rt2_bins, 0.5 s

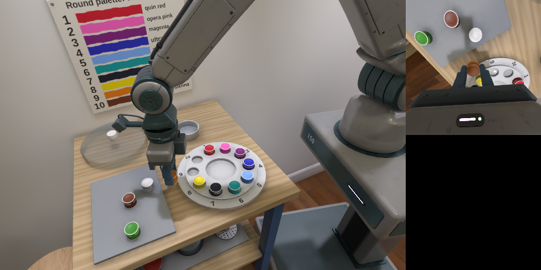R 575 19 895, 1 0 -100, -20 -98 0, 29. Base. Camera 531 412 1317, -8 -78 -63, -99 15 -6

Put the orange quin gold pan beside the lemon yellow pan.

0 88 92 119 129 127 95 195 128 128 128
